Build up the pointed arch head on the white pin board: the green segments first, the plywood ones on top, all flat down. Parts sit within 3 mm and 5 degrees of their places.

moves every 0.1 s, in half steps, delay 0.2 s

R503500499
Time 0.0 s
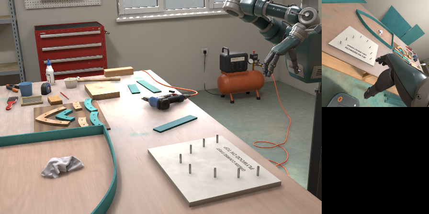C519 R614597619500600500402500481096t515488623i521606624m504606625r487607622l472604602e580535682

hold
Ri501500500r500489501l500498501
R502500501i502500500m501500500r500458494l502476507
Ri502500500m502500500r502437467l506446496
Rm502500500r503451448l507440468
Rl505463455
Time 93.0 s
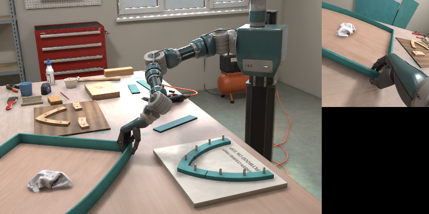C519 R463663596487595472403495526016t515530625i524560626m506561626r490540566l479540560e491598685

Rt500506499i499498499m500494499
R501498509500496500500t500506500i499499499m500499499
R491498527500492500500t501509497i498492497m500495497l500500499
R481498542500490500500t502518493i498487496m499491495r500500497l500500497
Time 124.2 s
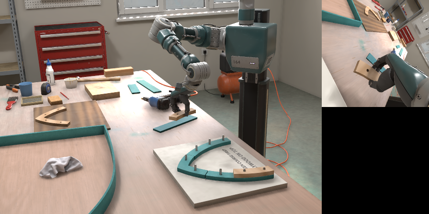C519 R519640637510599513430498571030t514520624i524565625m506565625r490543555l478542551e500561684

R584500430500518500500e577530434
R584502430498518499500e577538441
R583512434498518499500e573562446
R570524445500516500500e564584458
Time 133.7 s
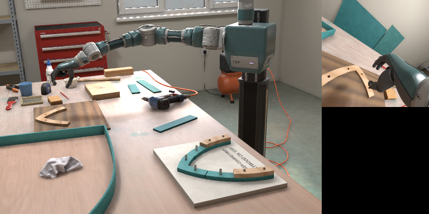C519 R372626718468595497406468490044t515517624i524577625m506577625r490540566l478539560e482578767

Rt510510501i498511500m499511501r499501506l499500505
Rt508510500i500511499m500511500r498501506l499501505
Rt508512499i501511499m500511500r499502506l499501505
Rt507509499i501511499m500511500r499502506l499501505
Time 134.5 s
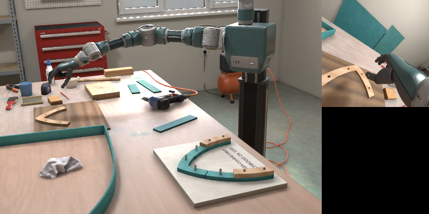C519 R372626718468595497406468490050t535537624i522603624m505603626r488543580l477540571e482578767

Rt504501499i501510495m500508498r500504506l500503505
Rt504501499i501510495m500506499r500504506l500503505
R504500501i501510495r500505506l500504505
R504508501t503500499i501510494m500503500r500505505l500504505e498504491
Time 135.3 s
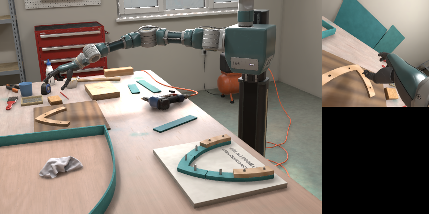C519 R372630717468595497406467490071t544538622i525629611m504620623r488553595l477549584e482579767

R504536501t502499500i500506494r500507504l499505504e498540493
R506538502t502499500r500507504l499506504e497544495
R506540502t502499500r499507504l499506503e499546496
R504542501t502500500i500501500r499507504l499506503e498546493
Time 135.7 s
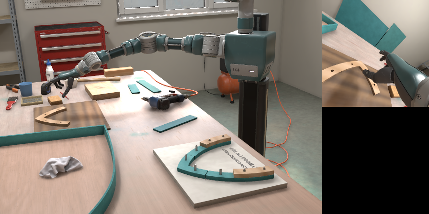C519 R372639718468595497406468490076t547538622i526637604m504620623r488562601l476555589e482587767

R504544499t502500499i500499501r499508503l499506503e498548493
R504538499t502500499i500500501r500508503l499507502e497546495
R504526501t502500499r500508503l499507502e499540498
R504510501t503500499r500508502l499507502
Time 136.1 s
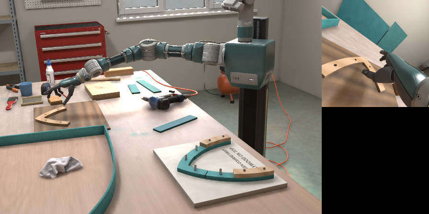C519 R372649717468595497406468490076t549537621i525637604m504620623r487571606l475563594e482597767

Rt503501499i500501499r499509502l499507502
Rt503501499i500502498r499509501l499507501
Rt503501499r499509501l499508501
Rt503501499r500509501l499508500
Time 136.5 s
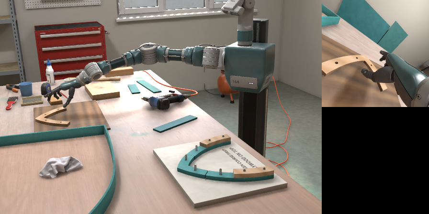C519 R372651718468595497406468490077t552537620i525639603m504620623r487581609l474571596e482602767

Rt500501500r501496503l499497502
Rt509502496r502496503l501497502
Rt512502494r501500502l503498502
Rt515502492r499510500l502504501
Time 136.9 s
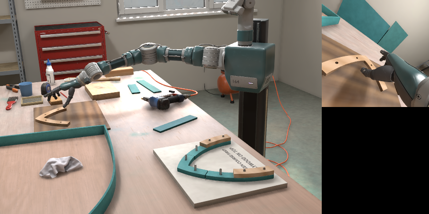C519 R372651717468595497406468490077t555538619i525640601m504620623r487590611l472579597e482602767

Rt514502491r498510500l500509500
Rt514503490r499510499l500509500
Rt513505489r499510499l500509499
Rt512506488r499509499l499509499
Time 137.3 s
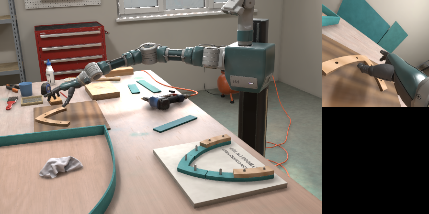C519 R372651717468595497406468490074t572541610i525640601m504620623r487594613l472581599e482602767

Rt511506488r499507499l499509498
Rt510506487r500505500l498508498
Rt508506488r500504500l498506499
Rt506505490r500504500
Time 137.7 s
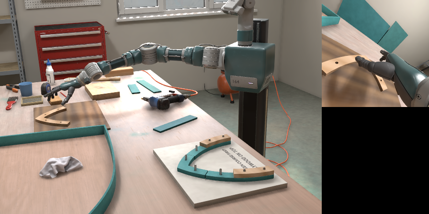C519 R372651717468595497406468490066t590549593i525640601m504620623r485606611l471594598e482602767

Rt504504492r500504500l499503500
R504502501t503503494l499503500
R494516500t502503495r500503500l499503500
R482532497499502502500r500503500l499503500
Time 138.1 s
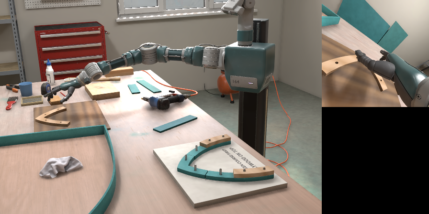C519 R372651717468595497406468490060t598555581i525640601m504620623r485612612l469600597e482602767

R474544495t501502497r500503500l499503499
R474548495499500504500r500503500l499504499
R482540497t500501498r500503500
R492532500r500503500l500503500
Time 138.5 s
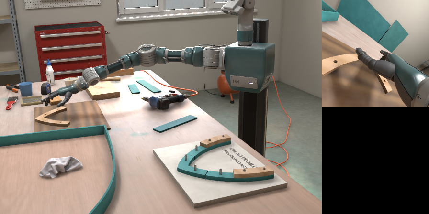C519 R368659717467594496406467491058t600558576i525640601m504620623r485615612l468604597e480603761

R500524500r499503500l500503499
R504522501t500501499r499503500l499503499
R506522502r500504499l499504498
R506520502r500504499
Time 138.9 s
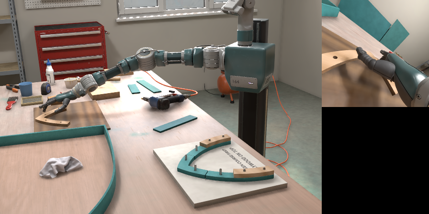C519 R365667716466594496406466491057t600558575i525640601m504620623r485620612l467609596e479607754

R507512498t500501499r500504499l499503499
R507504498502500501500m499499500r500503499l499503499
Rm499497501r500503499l499503498
Rm500495502r500503499l499504497
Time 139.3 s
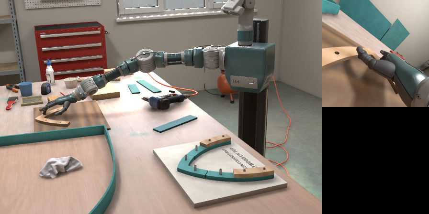C519 R365670716466594496407466491057t600560574i525640601m504622622r485625610l466613594e478609752

R512500503m500494503r500503499
R527502508m501492504r500503499l499503498
R542504512499502498500r499503499l499502498
R554504515m501491503r499503499l499502498
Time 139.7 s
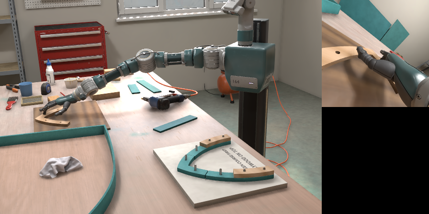C519 R365671716465594497407465491056t600560573i525640601m504621622r484629609l465618591e478609752

R556504514r500503498
R556504514r500503498
R554506513501502496500r500503498l500501500
R554506515
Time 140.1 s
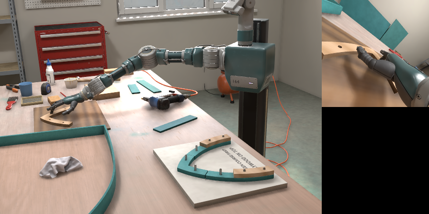C519 R374670719465593496407464492056t600560573i525640601m505621623r484633607l464620589e481607765

R554506515r500502499
R554504515499502496500m500490504r500502499
R552504515r500502499l500501499
R552504515501502496500r500503498e523508538
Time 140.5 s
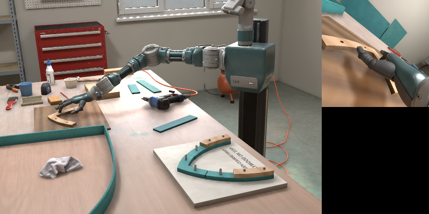C519 R384670722465594497407465492056t600560573i525640601m505623622r484636605l464621588e486607776

R552506515501504498500t501499500l499501499e523510536
R551506517e524508534
R550502516e524508534
R542488514
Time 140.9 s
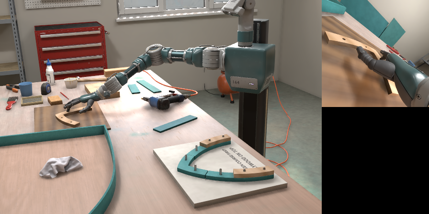C519 R394670724464593498407464494057t600559573i525640601m506623622r484639603l463622587e490608784

R527468508500502494500t501499500m500491503
R498440499496504491500
R469420491495506488500
R442424486491510481500t501499499
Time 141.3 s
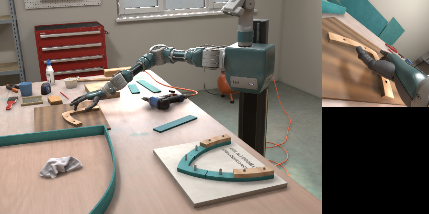C519 R400668727466594498406466495054t601559573i525640601m506615625r484639603l463622587e495609791

R424436481489514474500
R419444479487514471500t501498499
R424450481489512474500t502498499
R437456487491512481500e460466391
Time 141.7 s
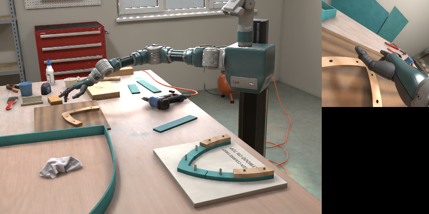C519 R388652723482598493402482504055t603557572i525640601m506613626r484639603l463622587e489607782

R453464491493510488500t502498499
R474474497496506493500t503496499
hold
Rt503496499
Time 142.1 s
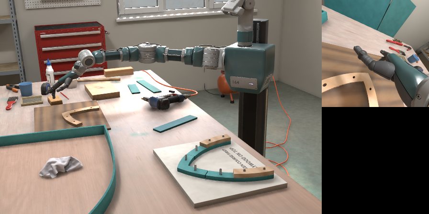C519 R376644719496599487401497512057t605554571i525640601m506613626r484639603l463622587e480600760

hold
R504498499t502498499
hold
Rt493481519i499479517m501493500r501460518l505470518
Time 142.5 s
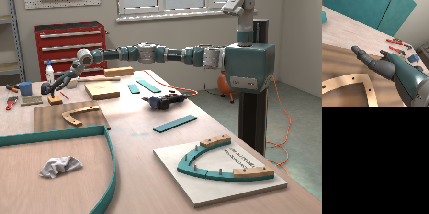C519 R375643720496599487401498512061t608550570i525640601m506613626r484639603l463622587e479599757

Rt472461540i498467523r504415503l513431509
Rt441451548r506409462l515423474
Rt420462534r505447446l507451458
Rt440477514i500495502l507487469
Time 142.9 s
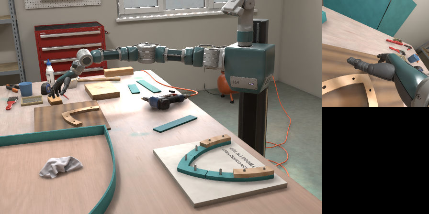C519 R375643719496599487401498512075t592521600i524615620m507607626r486572616l473568603e479599757

Rt469488501r500501490l503500490
Rt489494498r500500497l501500495
Rt492497499l501501496
hold
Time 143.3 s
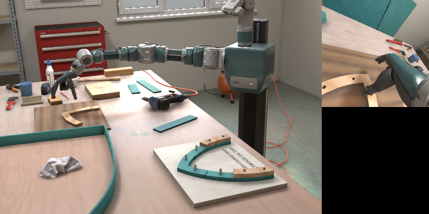C519 R375643719496599487401498512096t522489624i524607624m507606626r490541567l478538563e479599757

hold
hold
R504516501499504502500t500504501i500492501m500496499
R504536499499508502500t500510501i500486501m500490499
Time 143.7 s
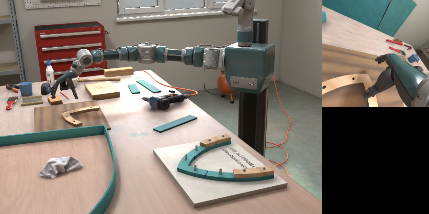C519 R375643719496599487401498512096t515488623i524606624m507606626r490541566l479539560e479599757

R502556501500510500500t500511501i500485501m500488500
R501562498498512499500t500513500i500487500m500487500
R502554499498512501500t500512500i500494500m500487500
R504538499499508502500t500506500i500495500m500494500
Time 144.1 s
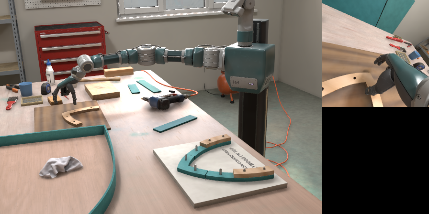C519 R375651719495599487401497517083t515497624i524593625m507597625r490541566l479539560e479602756

R504518501t500506500i500496500m500495500
Ri500498500m500499500
Rt500512500i500495500m500495500r500500498l500500498
R506496500t500501500i500499500m500499500r500499500l501500500
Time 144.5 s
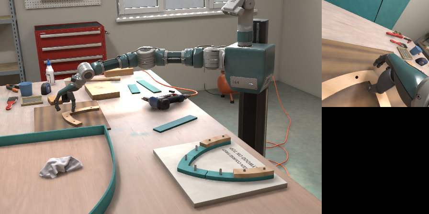C519 R374660719494599486403497523061t515508624i524584625m507585625r490541566l479539560e479604755

Rt500509500i500495500m500495500r500500499l500500499
Rt500496500i500502500m499500500r500500501l500500501
R506500502t500501500i500498500m500498500
R506510500t500504500i500495500m500495500
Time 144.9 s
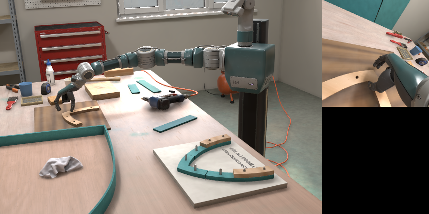C519 R374660719494599486403497523049t515516624i523580625m506581625r490540565l479539559e479604755

R504520499500502500500t500504500i500495500m500495500
R504524499t500504500i500495500m500495500
R506522500t500504500i500495500m500495500
R506512502i500495500m500495500
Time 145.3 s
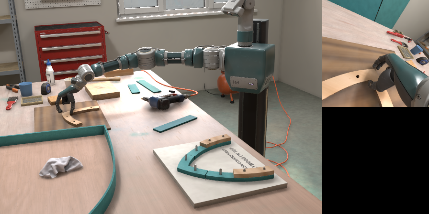C519 R374663719494599486403497523043t515518625i523576625m506577625r490540566l478539560e479605754

R506504502t500504500i500495500m500495500
Rt500499500i500501500m500498500
Rt500509498i500496499m500497499r500500499l501500499
Rt501519496i499491498m500492498r500500497l501500497
Rt502526493i499487497m500489496
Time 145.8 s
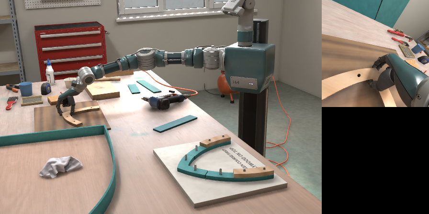C519 R374666719494599486403497524037t515520625i524573626m506572625r490540566l478539560e479606754

Rm500489496r500500497l501500497
R504498501t502526493i498486497m500487496r500500497l501500497
hold
Rr500500497l500500498
Rl500500498
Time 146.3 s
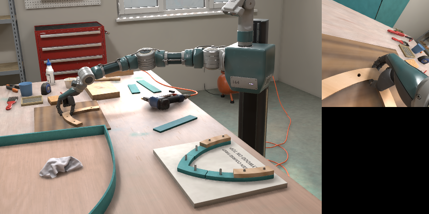C519 R375666719494599486403498524033t515523624i524571625m506571625r490540562l479539556e479607753

R504494501t502526492r500501497l500501498
R504476501
R504454501
R506444500r500501499l500501499
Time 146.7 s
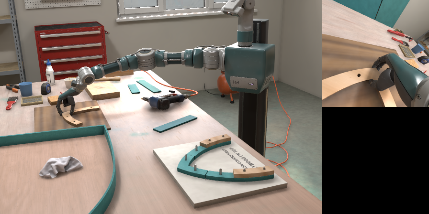C519 R374666719494599487403498524033t515523624i524570625m506571625r490540558l479540553e479606753

R507448498
R506466500
Rr499501499l500501499
hold
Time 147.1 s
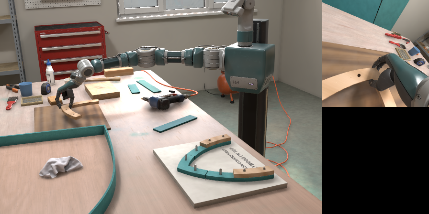C519 R374655719494599486403497524033t515523624i524570625m506571625r490541557l478541552e479604755

hold
R507470498
R510442493e498480493
R528428475500498500500e504470507
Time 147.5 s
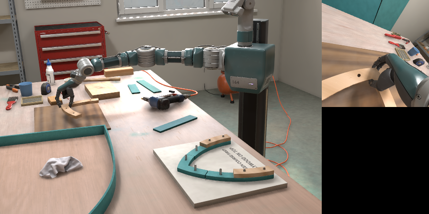C519 R374655719494599487403497524033t515523624i524570625m506571625r490542556l478542551e479603755

R549434451501494498500e506478516
R565458433501492498500e505490518
R574484421499492498500
R578498416499492498500
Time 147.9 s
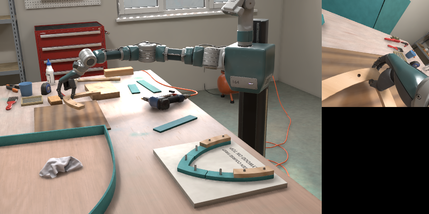C519 R381641712494599487402497521033t515523624i524570625m506571625r490542556l478542551e480598758

R578498416500492500500
R578498416500490500500
R580498416501490498500
R580498416499490498500e494492477
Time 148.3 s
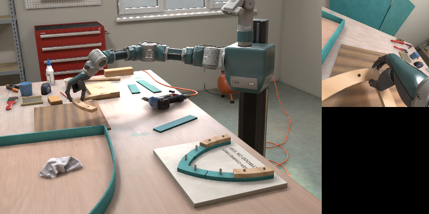C519 R394640696495599486401497516033t515523624i524570625m506571625r490542556l478542551e481599761

R578496416499490498500e495488474
R577496418501492498500e495486467
R578496416501492498500t504526493r500501500e493488459
R578498416500492500500e494490457
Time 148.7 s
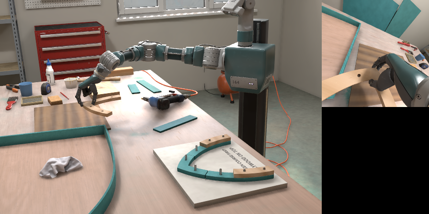C519 R413640677496599486400497508033t515523624i524570625m506571625r490542556l478542551e480597758

R575498417500490500500e495488453
R575498417501490498500e496486447
R577496418501492498500e497488443
R577496418501492498500e500488442
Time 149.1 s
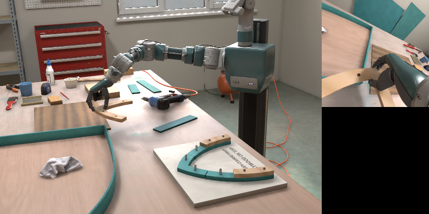C519 R427640661496599486400497503033t516523625i524570625m506571625r490543556l478542551e479594749

R577496418501490498500e502488434
R578496416498490499500e505488431
R578498416498492499500e508490427
R575498417500492500500t502526492e512492422
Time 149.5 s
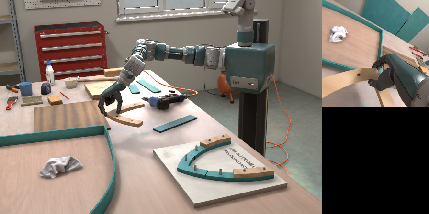C519 R445640641499599487400498496033t516523625i524570625m506571625r490543556l478542551e478591736

R575496417500492500500e515492423
R575496417500490500500e520492422
R575496417500490500500e525494420
R577498418501492498500e530500417
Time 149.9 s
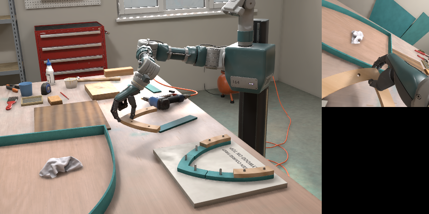C519 R461640623499599486401498490033t516523625i524570625m506571625r490543556l478542551e481589720

R577498418501492498500e535498419
R575496417500492500500e541496420
R575494417498492501500
R577496418498490499500
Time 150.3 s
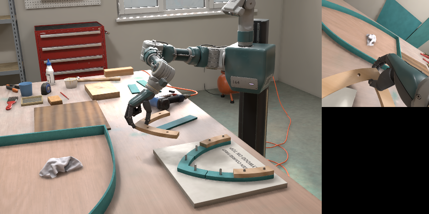C519 R477640606501599487401499483033t516523625i524570625m506571625r490543556l478542551e487588703

R575498417500490500500
R575498417500492500500e564508420
R577498418500492500500e575504419
R575496417499492502500t501526492m500488496
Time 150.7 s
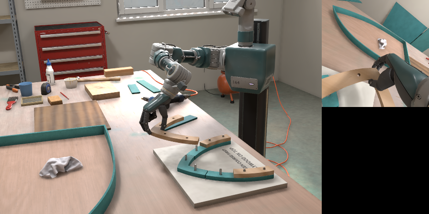C519 R493640588502599487403499477033t516523625i524570625m506571625r490543556l478542551e498589686

R575496417498492501500
R575502419498490499500
R569512426500492500500
R547528451499494502500e576548453
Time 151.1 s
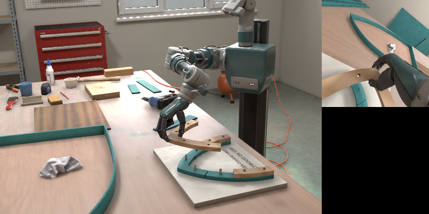C519 R507640573502599487404498472033t516523625i524570625m506571625r490543556l478542551e515590670

R523540477e535550479
R503530497
hold
hold
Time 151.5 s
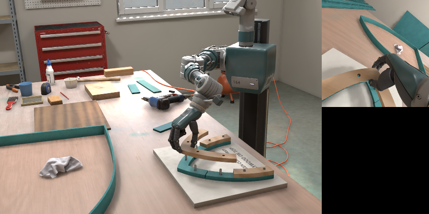C519 R518647561503599488405499467033t515523625i524570625m507571625r490543556l478542551e529599660

hold
R501498502
R499500504
hold
hold
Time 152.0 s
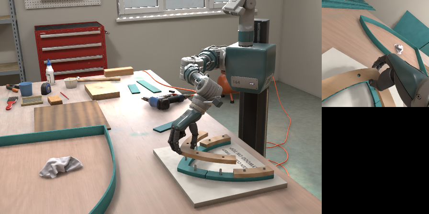C519 R517647561502599487405498468033t515523625i524570625m507571625r490543556l478542551e529600660

hold
R498514506501502498500
R494528507499502496500
R494534507
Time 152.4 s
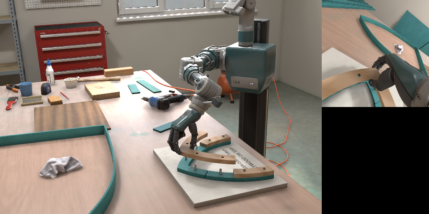C519 R517647561503599487405498468033t515523625i524570625m507571625r490543556l478542551e529600660

R496528505
R501524504
R501522502
R501526502
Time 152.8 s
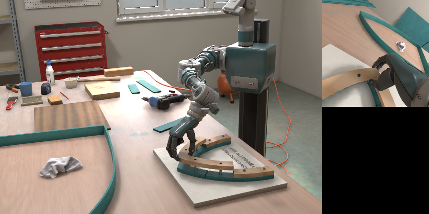C519 R516655562504599487405500468033t515523625i524570625m507571625r490543556l478542551e527603661

R503530503
R503518503
hold
hold
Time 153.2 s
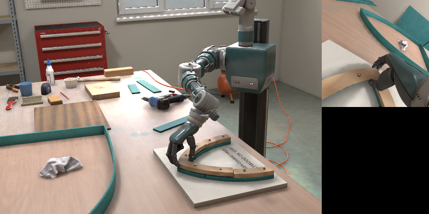C519 R516660562504599487405500468033t516523625i524571626m507571625r490543556l478542551e527607661

R501500502t501519495i498489498m500491497
Rt500507499i499496499m500497499
Rt500499500i500501500m500501500
Rt500499500i500501500m500501500
Rt500499500i500502500m500502500
Rt500498500i500502500m500502500
Rt500495500i500505500m500505500r500499501l500499501
Rr500500503
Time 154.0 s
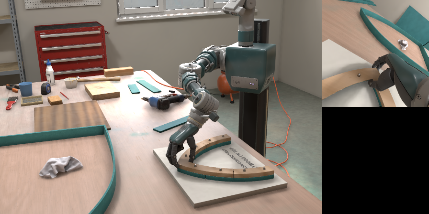C519 R516660562504599487405500468037t516520625i524572626m507573625r490543556l478542551e527607661

Rt500498500i499502500m500501500r500499504l501498505
Rl501499503
Rr500497504l501499506
Rt499501500r500498504
